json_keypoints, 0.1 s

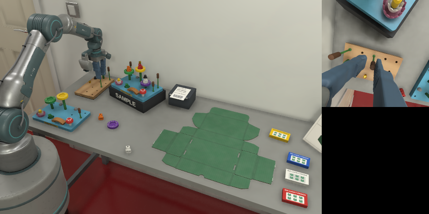R 701 106 93, 0 0 -100, -100 -2 0, 24. Base. Camera -438 -874 901, 73 37 -57, 45 -89 -1
{"arm": {"points": [700.6, 106.8, 213.3, 722.5, 106.9, 93.3, 678.9, 106.0, 93.3]}, "base": [0.0, 0.0, 0.000]}

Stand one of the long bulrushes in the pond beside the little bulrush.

{"arm": {"points": [700.7, 107.3, 213.8, 710.8, 107.2, 93.9, 690.8, 106.8, 93.8]}, "base": [-0.1, 0.2, 0.000]}
